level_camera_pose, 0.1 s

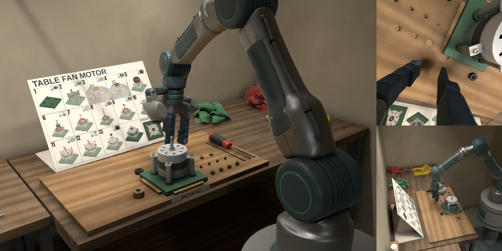R -67 507 1201, -9 99 -8, -71 -12 -70, 40. Base. Camera 579, -1 35 94, 100 2 0
R483627550491599492429488430040 B500500500

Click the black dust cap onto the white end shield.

R473627541489599488434484427040
